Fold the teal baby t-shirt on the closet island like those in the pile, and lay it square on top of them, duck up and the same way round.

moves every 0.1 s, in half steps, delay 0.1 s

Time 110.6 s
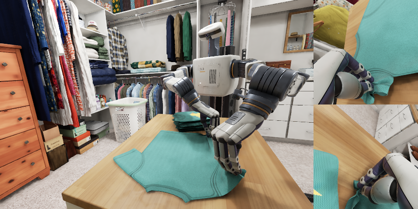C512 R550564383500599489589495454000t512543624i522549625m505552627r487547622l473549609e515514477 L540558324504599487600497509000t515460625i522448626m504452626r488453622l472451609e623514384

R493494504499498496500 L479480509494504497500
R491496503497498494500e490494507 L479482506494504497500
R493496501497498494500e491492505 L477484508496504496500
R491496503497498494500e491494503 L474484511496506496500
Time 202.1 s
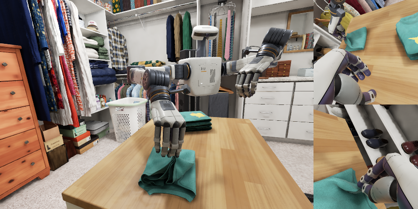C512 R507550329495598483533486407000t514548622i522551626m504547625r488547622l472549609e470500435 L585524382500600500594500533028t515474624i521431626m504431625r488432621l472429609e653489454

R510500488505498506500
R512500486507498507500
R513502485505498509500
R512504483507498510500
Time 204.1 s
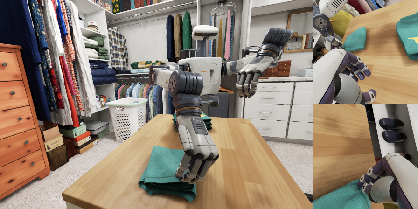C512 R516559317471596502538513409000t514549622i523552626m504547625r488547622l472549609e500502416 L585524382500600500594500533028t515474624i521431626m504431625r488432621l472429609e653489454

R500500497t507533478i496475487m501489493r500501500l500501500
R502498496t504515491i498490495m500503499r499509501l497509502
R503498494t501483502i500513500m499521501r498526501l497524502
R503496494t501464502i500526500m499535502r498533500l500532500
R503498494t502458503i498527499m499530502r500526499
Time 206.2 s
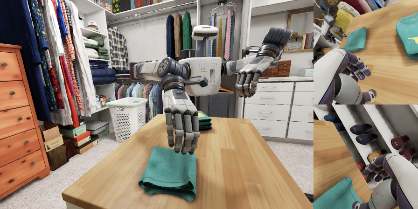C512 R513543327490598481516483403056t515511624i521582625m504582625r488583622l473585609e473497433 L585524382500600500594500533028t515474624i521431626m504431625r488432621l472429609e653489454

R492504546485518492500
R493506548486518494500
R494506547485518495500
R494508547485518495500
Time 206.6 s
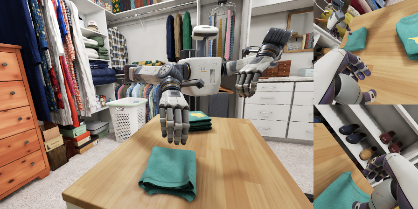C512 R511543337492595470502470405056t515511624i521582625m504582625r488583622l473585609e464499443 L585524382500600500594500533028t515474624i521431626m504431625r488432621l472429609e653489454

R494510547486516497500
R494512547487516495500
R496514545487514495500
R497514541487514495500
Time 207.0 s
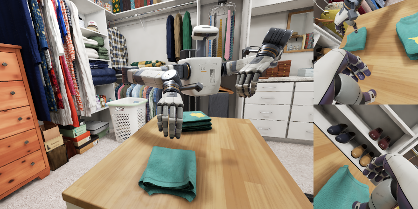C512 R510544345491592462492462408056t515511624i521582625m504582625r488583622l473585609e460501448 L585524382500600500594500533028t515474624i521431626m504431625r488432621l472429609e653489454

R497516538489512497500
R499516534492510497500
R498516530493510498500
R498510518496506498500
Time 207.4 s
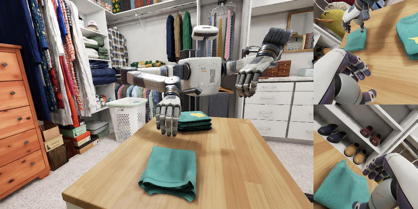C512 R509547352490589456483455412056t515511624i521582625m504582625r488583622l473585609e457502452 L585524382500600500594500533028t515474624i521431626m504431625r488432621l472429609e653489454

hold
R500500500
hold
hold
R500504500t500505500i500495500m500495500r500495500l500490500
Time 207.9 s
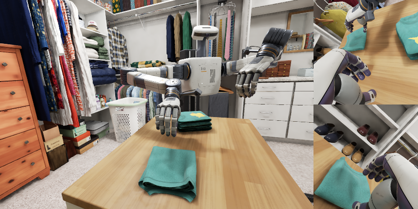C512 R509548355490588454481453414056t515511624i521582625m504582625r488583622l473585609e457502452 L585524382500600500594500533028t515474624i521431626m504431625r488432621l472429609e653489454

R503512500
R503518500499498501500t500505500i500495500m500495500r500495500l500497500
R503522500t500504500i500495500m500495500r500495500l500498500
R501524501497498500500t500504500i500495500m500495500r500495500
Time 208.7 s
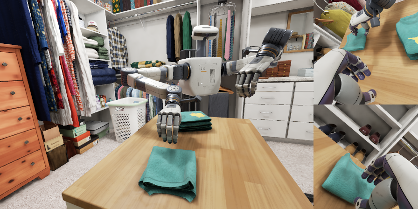C512 R510556355490587452482451414034t516523624i521571625m504573625r488574622l473576610e458503451 L585524382500600500594500533028t515474624i521431626m504431625r488432621l472429609e653489454

R499526501t499498500i500501500m500501500
R500524500
R499520496m500501500
R499518496i500501500e503498492
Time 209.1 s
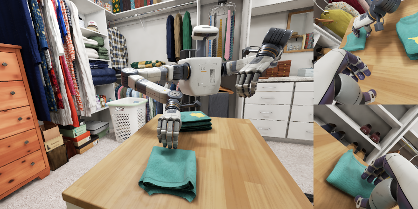C512 R510560354490587451482450415035t515522624i521572625m504573625r488574622l473576610e458504450 L585524382500600500594500533028t515474624i521431626m504431625r488432621l472429609e653489454

R497516497e504498493
R499508499e502496496
R500504500
hold
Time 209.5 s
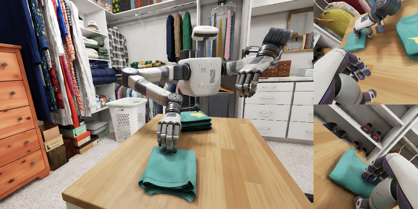C512 R509563354490587451482450415036t515521624i521572625m504573625r488574622l473576610e459504449 L585524382500600500594500533028t515474624i521431626m504431625r488432621l472429609e653489454

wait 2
R499502499t500504500i500496500m500495500r500495500l500497500
R499504499
R500504497i500496500m500495500r500495500l500496500
R500504497t500503500i500496500m500495500r500495500l500496500
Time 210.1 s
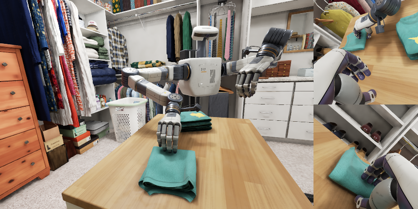C512 R509563354490587451482450415031t515524624i521570625m504569625r488570622l473574610e459504449 L585524382500600500594500533028t515474624i521431626m504431625r488432621l472429609e653489454

R500504497i500496500m500495500r500495500l500496500
Rt500503500i500496500m500495500r500495500l500496500
R499504499i500496500m500495500r500495500l500495500
R500504497t500503500i500496500m500495500r500495500l500495500
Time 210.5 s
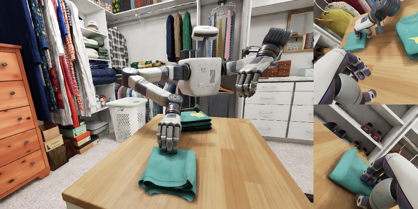C512 R509564353490587451482450415023t515527624i521565625m504564625r488564622l473569610e459504449 L585524382500600500594500533028t515474624i521431626m504431625r488432621l472429609e653489454

R500506497i500495500m500495500r500495500l500495500
R500506497t500503501i500495500m500495500r500495500l500494500
R497506497i500495500m500495500r500495500l500494500
R499506496t500502501i500495500m500495500r500494500l500494500
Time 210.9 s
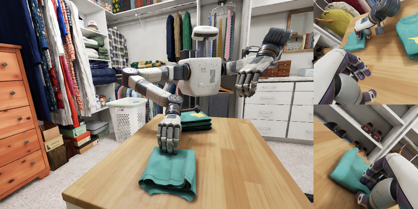C512 R510564353490587451482450415013t515531624i521560625m504558625r488559622l473563610e460504448 L585523382500600500594500533028t515474624i521431626m504431625r488432621l472429609e653489454

R499506496t500504500i500495500m500495500r500494500l500494500
R499508496t500504500i500494500m500494500r500494500l500494500
Rt500504500i500494499m500494499r500494499l500494500
Rt500504500i500493499m500494499r500495499l500494499
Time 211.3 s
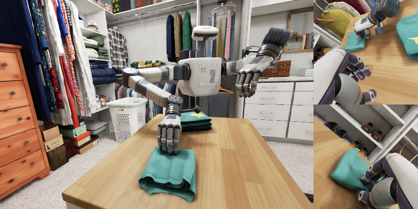C512 R509565352490587451482450415003t515536624i521555626m504552626r487552622l473554610e460505448 L585523382500600500594500533028t515474624i521431626m504431625r488432621l472429609e653489454

Rt499500500i500492498
hold
Rt501518494i499488496m500493497l500499500
Rt504534485i497480491m501489494
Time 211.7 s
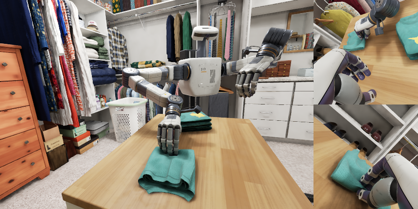C512 R509564352490586451482450415001t515535625i522553626m504550627r487548622l473549609e460505448 L585523382500600500594500533028t515474624i521431626m504431625r488432621l472429609e653489454

Rt506546473i497474486m502486491
Ri496473485m502485491
hold
R500504500
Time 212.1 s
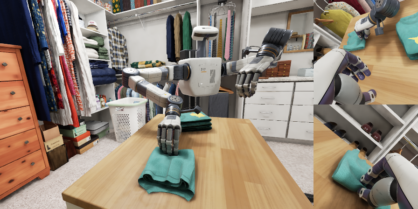C512 R509565352490586451482450415000t515539624i521554626m503549626r487548622l473549609e460505448 L585523382500600500594500533028t515474624i521431626m504431625r488432621l472429609e653489454

Rr500499500
R500502500
R500496497503498500500
R499488496506498500500
R500480494507500499500
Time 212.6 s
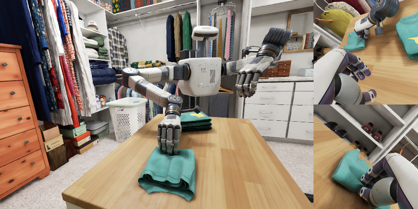C512 R509564352490587452483451414000t515539624i521554626m503549626r487547622l473549609e460504448 L585524382500600500594500533028t515474624i521431626m504431625r488432621l472429609e653489454

R500474494506500497500
R500470494507500499500
R497468494507500499500
R499466496509500497500
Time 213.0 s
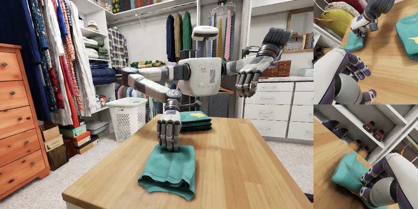C512 R509559351491589456483455412000t515540624i522554626m503549626r487547622l473549609e459503449 L585524382500600500594500533028t515474624i521431626m504431625r488432621l472429609e653489454

R499464496509500497500
R500464497510500499500
R500462497510500499500
R500460497511498497500
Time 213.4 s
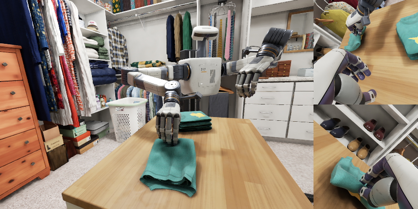C512 R509553351492592461482461410000t515540624i522554626m503549626r487547622l473549609e459502449 L585524382500600500594500533028t515474624i521431626m504431625r488432621l472429609e653489454

R499460499511498497500
R499458499513498499500
R499458501514498498500
R500456503516496496500
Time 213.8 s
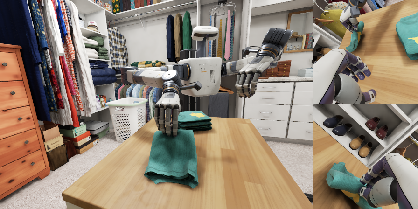C512 R509545351493595469483468407000t515540624i522553626m503549626r487547622l473549609e459500450 L585524382500600500594500533028t515474624i521431626m504431625r488432621l472429609e653489454

R498458504514498498500
R497460506514498498500
R498462507514496498500
R497464508514494498500
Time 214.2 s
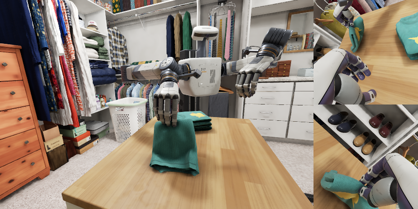C512 R509536352496598479484479403000t515540624i522553626m503549626r487547622l473549609e459498449 L585524382500600500594500533028t515474624i521431626m504431625r488432621l472429609e653489454

R497464508513492499500
R495466513511490500500
R495470513510490499500
R492474515510490499500
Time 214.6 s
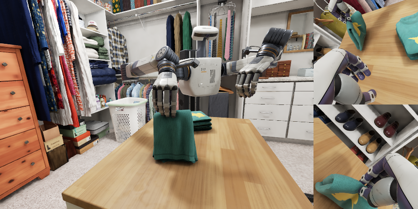C512 R508530355498599487490487401000t515540623i522553626m503549626r487547622l473549609e459497449 L585524382500600500594500533028t515474624i521431626m504431625r488432621l472429609e653489454

R494474517510490499500
R494476517508490500500i497472486
R495478515507490499500t507541475
R495482515507492499500
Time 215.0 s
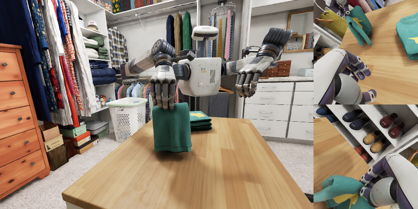C512 R507525358499600493497492400000t515540623i521553626m503549626r487547622l473549609e458497451 L585524382500600500594500533028t515474624i521431626m504431625r488432621l472429609e653489454

R495486513507494499500
R497492508i497471485
hold
hold
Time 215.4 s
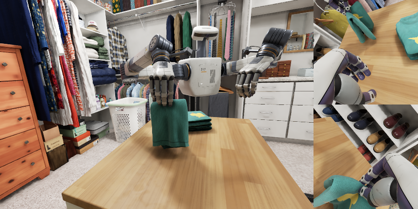C512 R506523360500600496499496400000t515541623i521553627m503549626r487547622l473549609e458496451 L585524382500600500594500533028t515474624i521431626m504431625r488432621l472429609e653489454

hold
hold
hold
hold
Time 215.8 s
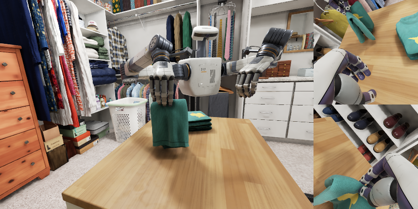C512 R506523360500600496499496400000t515541623i521553627m503549626r487547622l473549609e458496451 L585524382500600500594500533028t515474624i521431626m504431625r488432621l472429609e653489454

hold
hold
hold
hold
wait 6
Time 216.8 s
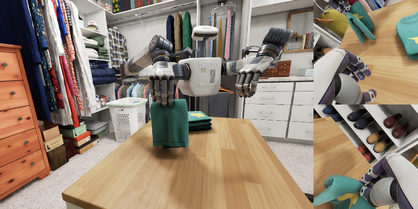C512 R506523360500600496499496400000t515541623i521553627m503549626r487547622l473549609e458496451 L585524382500600500594500533028t515474624i521431626m504431625r488432621l472429609e653489454

hold
hold
hold
hold
hold
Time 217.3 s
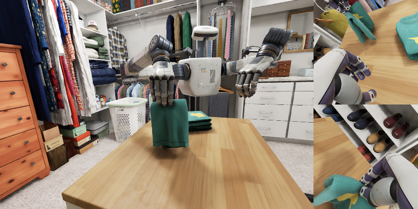C512 R506523360500600496499496400000t515541623i522554627m503549626r487547622l473549609e458496451 L585524382500600500594500533028t515474624i521431626m504431625r488431621l472429609e653489454

hold
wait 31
R497496503500494500500
R493494507500490500500
R490490512500486500500
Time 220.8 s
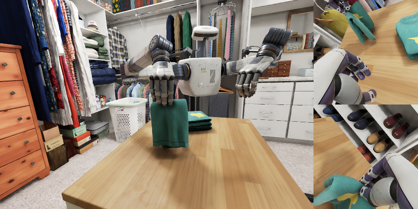C512 R506523360500600496500496400000t515541623i522554627m503549626r487547622l473549609e458496451 L585524382500600500594500533028t515474624i521431626m504431625r488432621l472429609e653489454

R490490512500486500500
R490490515501484501500
R490490515503484500500
R488488517503482500500
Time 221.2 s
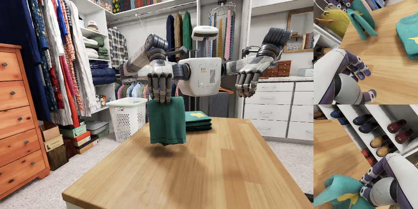C512 R504521362500600496510496401000t515541623i522554627m503549626r487547622l473549609e456497454 L585524382500600500594500533028t515474624i521431626m504431625r488432621l472429609e653489454

R488488517500480500500
R487488518500478500500
R488490519503478500500
R489488521503478500500
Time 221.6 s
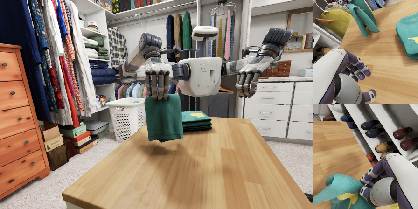C512 R502519366500600496523496403000t515541623i522554627m503549626r487547622l473549609e454498458 L585524382500600500594500533028t515474624i521431626m504431625r488432621l472429609e653489454

R488490522503478500500
R488490522501476501500
R488490525501476501500
R489492524503474500500
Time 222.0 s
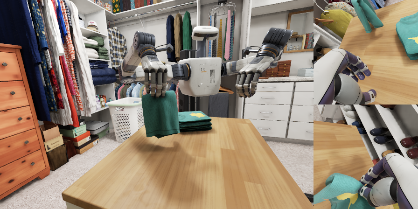C512 R499517371500600498539498408000t515541623i521554627m503549626r487547622l473549609e452499461 L585524382500600500594500533028t515474624i521431626m504431625r488432621l472429609e653489454

R491492525503474500500
R491494525503474500500
R491494528500474500500
R491496528501474499500
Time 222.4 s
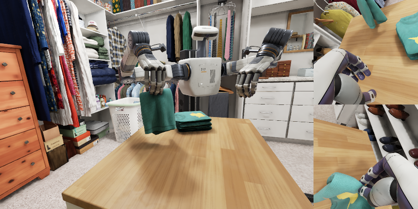C512 R498516375500600499553499415000t515541623i521554627m503549626r487547622l473549609e452499463 L585524382500600500594500533028t515474624i521431626m504431625r488432621l472429609e653489454

R492496529501472501500
R492498529501474501500
R492498529500474500500
R492498529501472499500
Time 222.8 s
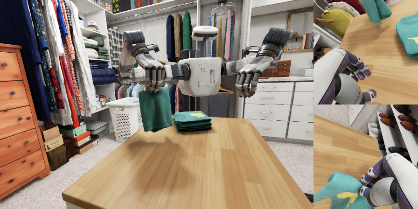C512 R496515381499600499569500427000t515541623i521554627m503549626r487547622l473549609e450500467 L585524382500600500594500533028t515474624i521431626m504431625r488432621l472429609e653489454

R492498529501472499500
R492500532500472500500
R493500534500474500500
R496498534500472500500e498510507 Le500498500
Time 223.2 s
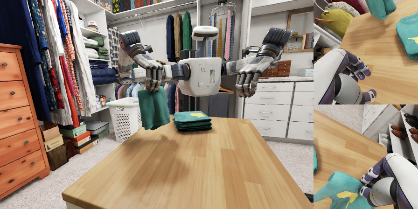C512 R494515387500600499581500442000t516541623i521554627m503549626r487547622l473549609e449501469 L585524382500600500594500533028t515474624i521431626m504431625r488432621l472429609e653489454

R498498532501472501500
R498498532500474500500
R499500534503476500500
R502500534501474499500
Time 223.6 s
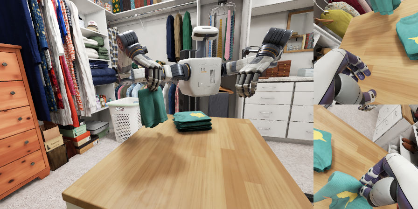C512 R494514393500600499589500455000t516541623i521554627m503549626r487547622l473549609e449502470 L585524382500600500594500533028t515474624i521431626m504431625r488432621l472429609e653489454

R505500531500474500500
R506500530500476500500
R508500531501478501500
R509500533500478500500
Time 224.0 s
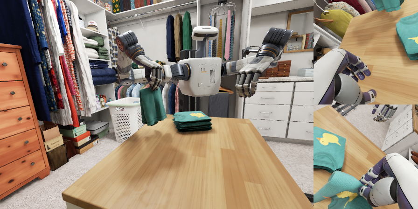C512 R495514400500600499596500473000t516541623i521554627m503549626r487547622l473549609e448503472 L585524382500600500594500533028t515474624i521431626m504431625r488432621l472429609e653489454

R512502533500478500500
R513506532501478499500
R516510532501478501500
R516512532500480500500
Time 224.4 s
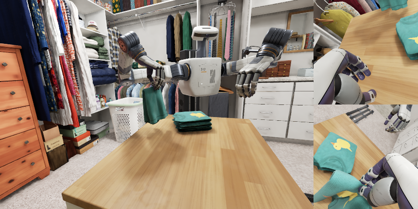C512 R497515406500600499599500485000t516541623i521554627m503549626r487547622l473549609e448504473 L585524382500600500594500533028t515474624i521431626m504431625r488432621l472429609e653489454

R516512532500482500500
R515512530501484499500
R515514530503484500500
R513514526500486500500
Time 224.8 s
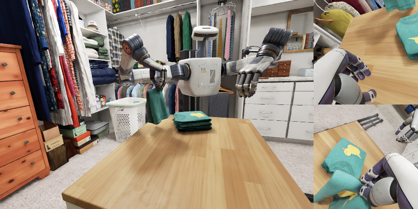C512 R500518413500600500600500499000t516541623i521554627m503549626r487547622l473549609e447505476 L585524382500600500594500533028t515474624i521431626m504431625r488432621l472429609e653489454

R513510523500488500500
R508506514500492500500
hold
hold
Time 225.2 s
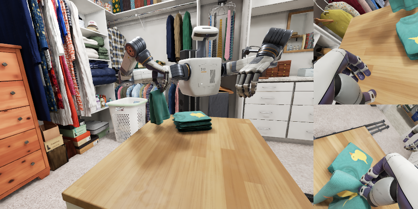C512 R502519416500600500600500506000t516541623i522554627m504549626r487547622l473549609e447505477 L585524382500600500594500533028t515474624i521431626m504431625r488432621l472429609e653489454

hold
hold
hold
hold
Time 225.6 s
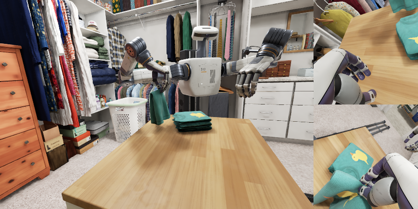C512 R502520417500600500600500506000t516541623i521554627m504549626r487547622l473549609e447505477 L585524382500600500594500533028t515474624i521431626m504431625r488432621l472429609e653489454

hold
hold
hold
hold
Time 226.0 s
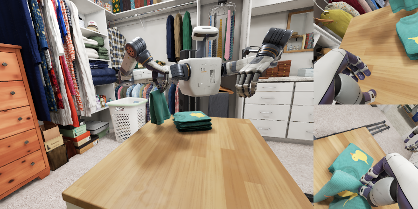C512 R502520416500600500600500506000t516541623i521554627m504549626r487547622l473549609e447505477 L585524382500600500594500533028t515474624i521431626m504431625r488432621l472429609e653489454

hold
hold
hold
hold
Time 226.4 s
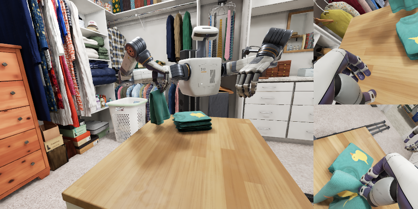C512 R502520416500600500600500506000t516541623i522554627m504548626r487547622l473549609e447505477 L585524382500600500594500533028t515474624i521431626m504431625r488432621l472429609e653489454

hold
hold
hold
hold
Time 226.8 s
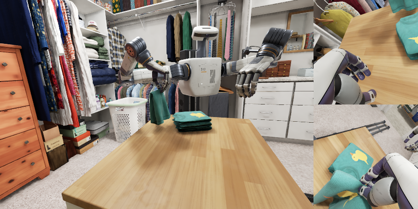C512 R502520416500600500600500506000t516541623i522554627m504548626r487547622l473549609e447505477 L585524382500600500594500533028t515474624i521431626m504431625r488432621l472429609e653489454

hold
hold
hold
hold
